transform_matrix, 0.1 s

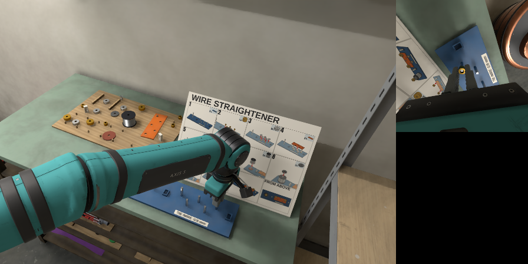R 438 -451 63, 0 0 -100, -80 60 0, 15. Camera -41 -347 763, 74 -4 -67, 1 -100 7
matrix: -0.603 -0.797 -0.001 0.438 -0.797 0.603 0.005 -0.451 -0.003 0.003 -1.000 0.063; gripper: 0.015

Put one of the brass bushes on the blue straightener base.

matrix: -0.603 -0.797 -0.001 0.438 -0.797 0.603 0.005 -0.452 -0.003 0.003 -1.000 0.055; gripper: 0.008
